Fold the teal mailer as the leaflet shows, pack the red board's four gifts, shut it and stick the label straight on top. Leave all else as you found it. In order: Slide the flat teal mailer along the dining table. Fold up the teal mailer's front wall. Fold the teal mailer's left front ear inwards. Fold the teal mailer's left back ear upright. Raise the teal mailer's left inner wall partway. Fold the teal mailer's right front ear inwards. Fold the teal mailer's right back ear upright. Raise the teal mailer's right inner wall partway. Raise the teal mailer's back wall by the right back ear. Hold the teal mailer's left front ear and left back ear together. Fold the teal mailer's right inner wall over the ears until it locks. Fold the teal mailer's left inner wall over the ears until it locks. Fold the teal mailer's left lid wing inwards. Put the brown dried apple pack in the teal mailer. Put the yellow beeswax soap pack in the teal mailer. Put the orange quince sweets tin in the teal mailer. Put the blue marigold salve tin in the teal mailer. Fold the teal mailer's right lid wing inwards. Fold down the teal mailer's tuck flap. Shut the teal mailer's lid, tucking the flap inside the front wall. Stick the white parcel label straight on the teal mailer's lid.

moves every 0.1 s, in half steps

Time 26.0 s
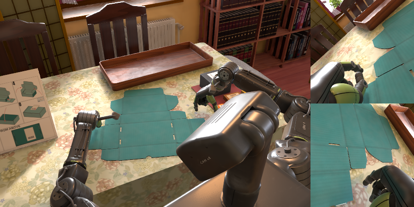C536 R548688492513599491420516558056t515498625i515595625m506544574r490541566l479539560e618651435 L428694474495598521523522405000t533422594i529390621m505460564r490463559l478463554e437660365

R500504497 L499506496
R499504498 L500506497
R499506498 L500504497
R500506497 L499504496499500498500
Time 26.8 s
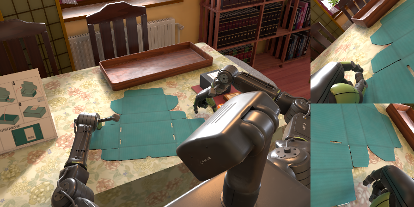C536 R548691492513599491420516558056t515498625i515595625m506544574r490541566l479539560e618652435 L428697474495598520523520405000t533422594i529390621m505460564r490463559l478463554e437661365

R500504497 L499504496
R500502497 L497502497499500498500
R500502497 L499502496
R500502497 L500502497
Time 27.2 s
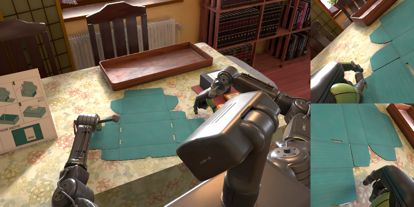C536 R548693492513599491420516558056t515498625i515595625m506544574r490541566l479539560e618652435 L428698473496598519523519405000t533422594i529390621m505460564r490463559l478463554e437661365

R500502497 L500504497
R499502498 L500502497
R499502498 L500502497
L499502496
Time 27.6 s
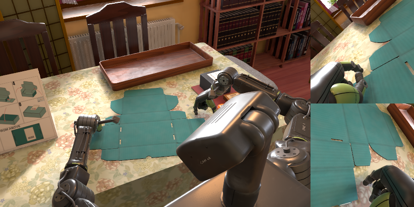C536 R548693492513599491420516558056t515498625i515595625m506544574r490541566l479539560e618653435 L428699473496598519523519405000t533422594i529390621m505460564r490463559l478463554e438662365

R500500497 L499502496497500500500
R500502497 L500502497
R500502497
R500500497 L500500497
